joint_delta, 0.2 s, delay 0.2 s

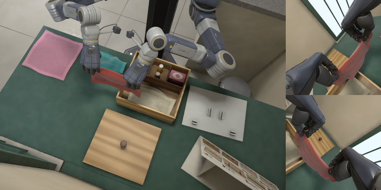R joints 40 85 -56 102 67 -93 33, 514 -139 240, 4 0 -100, 95 32 4, 0, tips 15 31 124, 21 47 124, 3 46 125, -13 47 122, -28 49 109. L joints 23 95 -66 95 67 -88 47, 516 18 240, 3 0 -100, -94 35 -3, 1, tips 17 -31 124, 23 -47 124, 5 -47 126, -13 -47 122, -27 -49 109. Torso joints 502. Base. Camera 896 140 1130, -36 -6 -93, -32 94 7

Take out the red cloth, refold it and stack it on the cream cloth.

R407531475512485478603499t503526491i498486493m502494496l500500500 L622479540581542487454499t502475491i496513494m500508496l500500500 B500500500
